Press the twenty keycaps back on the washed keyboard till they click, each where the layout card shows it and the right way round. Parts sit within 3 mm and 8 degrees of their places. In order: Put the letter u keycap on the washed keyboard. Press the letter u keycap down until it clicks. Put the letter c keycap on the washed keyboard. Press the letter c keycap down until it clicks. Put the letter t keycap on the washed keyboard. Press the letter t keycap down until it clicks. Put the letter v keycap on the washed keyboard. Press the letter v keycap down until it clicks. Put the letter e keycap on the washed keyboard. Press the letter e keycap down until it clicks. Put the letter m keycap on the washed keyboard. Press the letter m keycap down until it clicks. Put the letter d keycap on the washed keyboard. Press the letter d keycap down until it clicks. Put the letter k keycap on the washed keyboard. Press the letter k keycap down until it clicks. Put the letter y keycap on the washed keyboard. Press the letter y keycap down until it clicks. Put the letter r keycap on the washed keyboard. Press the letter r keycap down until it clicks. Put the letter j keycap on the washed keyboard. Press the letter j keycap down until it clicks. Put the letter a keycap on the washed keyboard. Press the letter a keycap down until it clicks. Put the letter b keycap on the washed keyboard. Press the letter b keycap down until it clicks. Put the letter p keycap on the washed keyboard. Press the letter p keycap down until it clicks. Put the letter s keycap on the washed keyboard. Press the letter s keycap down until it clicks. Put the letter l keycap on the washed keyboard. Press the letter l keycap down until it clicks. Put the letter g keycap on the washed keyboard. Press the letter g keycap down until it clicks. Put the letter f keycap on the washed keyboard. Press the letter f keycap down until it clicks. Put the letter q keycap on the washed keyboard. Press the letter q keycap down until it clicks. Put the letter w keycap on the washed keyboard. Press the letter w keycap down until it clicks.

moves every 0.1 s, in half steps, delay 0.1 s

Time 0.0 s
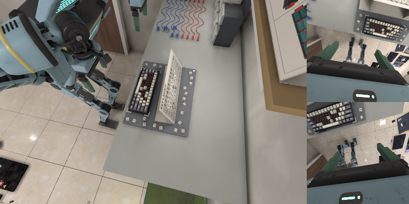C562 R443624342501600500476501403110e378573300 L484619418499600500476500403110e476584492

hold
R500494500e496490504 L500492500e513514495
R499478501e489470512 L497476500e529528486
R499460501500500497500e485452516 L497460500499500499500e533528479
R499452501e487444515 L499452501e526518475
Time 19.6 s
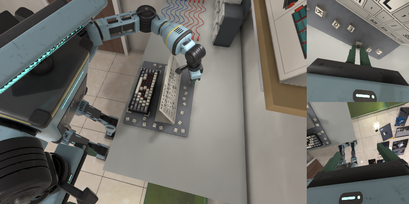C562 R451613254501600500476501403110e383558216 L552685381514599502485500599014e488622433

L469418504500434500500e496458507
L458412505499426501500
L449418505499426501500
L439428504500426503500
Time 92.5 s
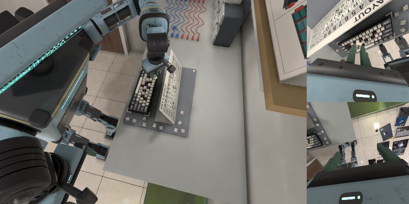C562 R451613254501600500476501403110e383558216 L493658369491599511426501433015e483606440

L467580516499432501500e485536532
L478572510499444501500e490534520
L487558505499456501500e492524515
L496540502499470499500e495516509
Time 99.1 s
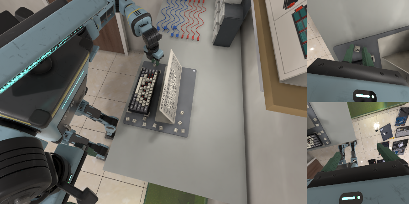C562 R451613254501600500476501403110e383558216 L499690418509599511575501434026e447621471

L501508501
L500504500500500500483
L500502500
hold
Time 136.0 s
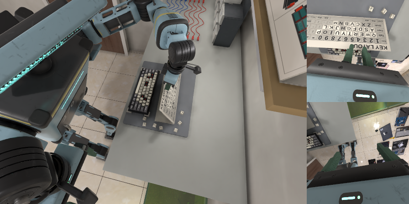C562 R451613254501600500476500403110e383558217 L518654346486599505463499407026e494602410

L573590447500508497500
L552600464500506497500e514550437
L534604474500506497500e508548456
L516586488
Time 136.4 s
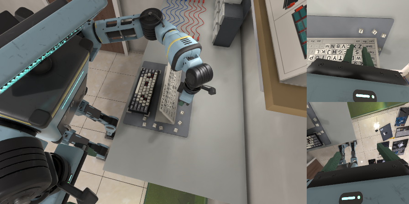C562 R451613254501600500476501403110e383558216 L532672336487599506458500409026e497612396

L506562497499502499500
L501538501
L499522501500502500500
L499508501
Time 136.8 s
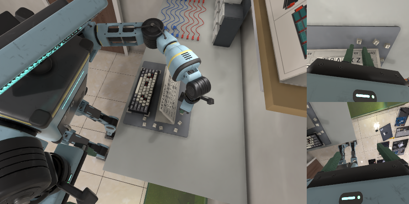C562 R451613254501600500476501403110e383558217 L533684335487599506456499410026e497617395

hold
hold
hold
L497510500
L496520499501500499500
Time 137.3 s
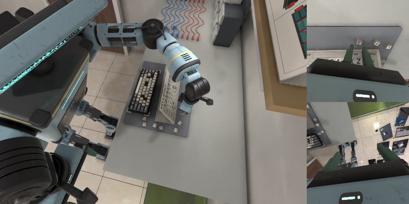C562 R451613254501600500476501403110e383558216 L533684335487599506456500410026e497618395

L496524499
L496522499
L496520499
L497516500
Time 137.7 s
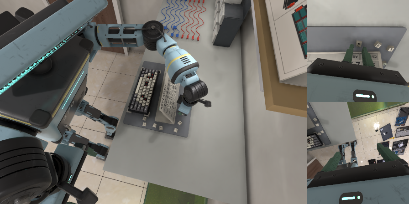C562 R451613254501600500476501403110e383558216 L532689335488599507455500410026e497620395

L499510501
L500504500500500500483
hold
L500500500
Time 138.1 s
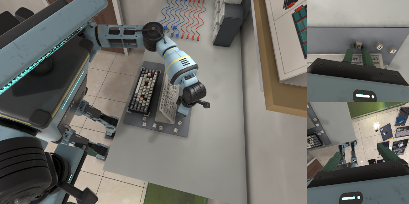C562 R451613254501600500476501403110e383558216 L531691335488599507456500410017e497621395

hold
hold
hold
L500490500
L501478499
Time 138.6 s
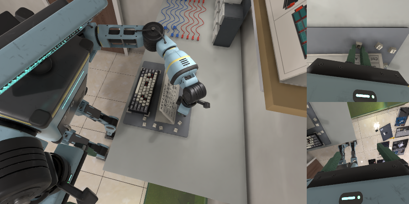C562 R451613254501600500476501403110e383558216 L531691335488599507455500410015e497621395

L503460497e497474503
L501444499e497466503
L492414503500496500500e498452511
L476394508499494501500e494442527
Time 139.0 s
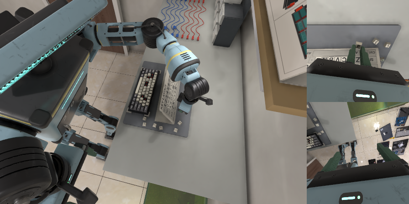C562 R451613254501600500476501403110e383558216 L531678335488599506457500410015e497613396

L458388516499492501500
L440400521500492500500
L422418529501492501500
L408434535500490503500e480458563
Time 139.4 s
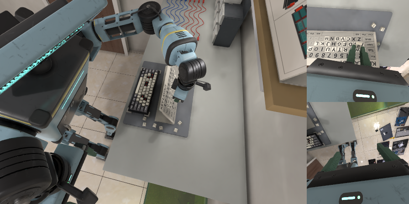C562 R451613254501600500476501403110e383558216 L519656340488599505462500408015e494602407

L399462540500488503500
L392490542501488501500
L393528540500488503500
L401556537500488503500e486518557
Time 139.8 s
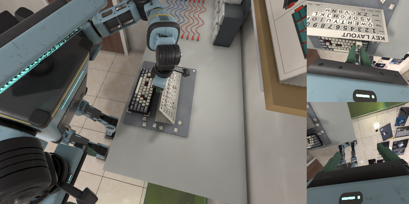C562 R451613254501600500476501403110e383558216 L497653348488599504470500405015e490599421

L421580531500490503500e492524539
L442592523499492501500
L462586515499494501500
L479572508
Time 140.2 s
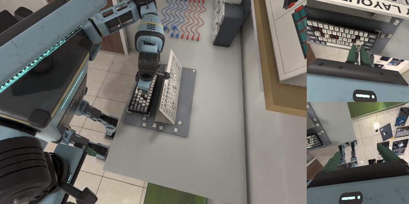C562 R451613254501600500476501403110e383558216 L483671353487599503476500403015e489606428

L492550503500498500500
L496534502
L497520500
L500512500
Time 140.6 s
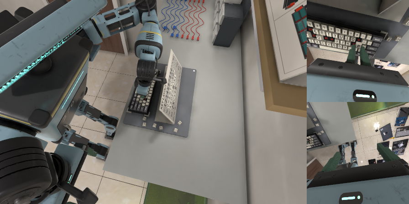C562 R451613254501600500476501403110e383558216 L482679354487599503477500403015e490610428

L500506500
hold
hold
hold
L500506500
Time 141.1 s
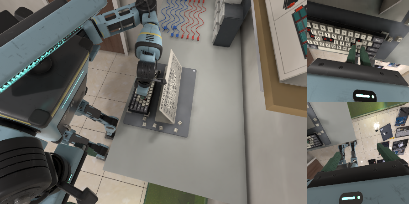C562 R451613254501600500476501403110e383558216 L482680354486599503477500403015e490611427

L500514500
L500518500
L501518499500498500500
L500516500
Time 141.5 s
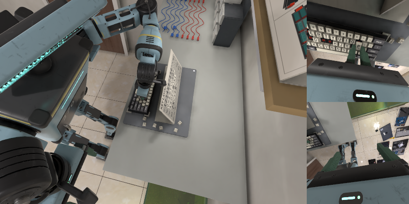C562 R451613254501600500476501403110e383558216 L482683354486599503477500403015e490612427

L500512500
L500506500
L500502500500500500510
L500502500500500500507
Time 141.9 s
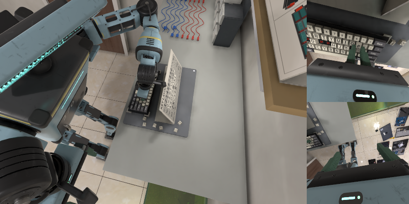C562 R451613254501600500476501403110e383558216 L482685354487599503478500402018e490613427

hold
hold
L500498500
L500492500
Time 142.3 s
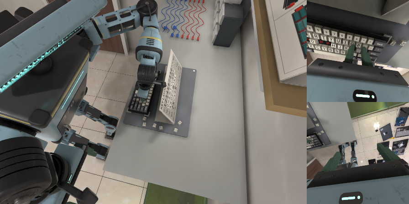C562 R451613254501600500476501403110e383558216 L482685354486599503478500402022e490613427

L500488500e499486501
L500490500
L500496500
hold
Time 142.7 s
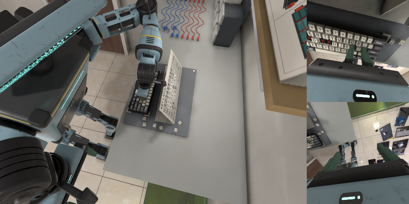C562 R451613254501600500476501403110e383558216 L482683354487599503478500403022e490612427

hold
L500500500500500500478
hold
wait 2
L500504500
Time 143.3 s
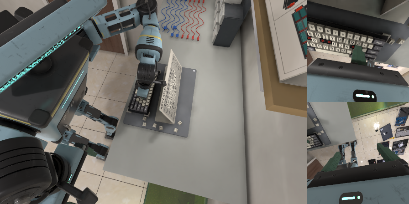C562 R451613254501600500476501403110e383558216 L482683354487599503478500403000e490612427

L500510500
L500516500
L500516500
L500516500
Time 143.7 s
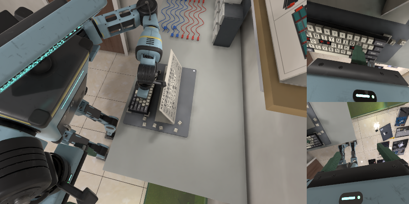C562 R451613254501600500476501403110e383558216 L482685354487599503478500403000e490613427

L500520500
L500520500
hold
hold
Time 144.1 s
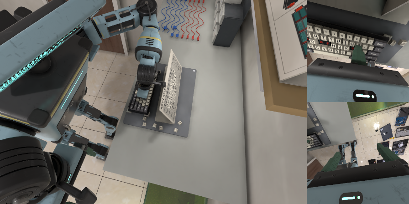C562 R451613254501600500476501403110e383558216 L482685354487599503478500402000e490613427

L500504500500500500500
L500490500500502500500
L500474500500516500500
L503458500500532500526
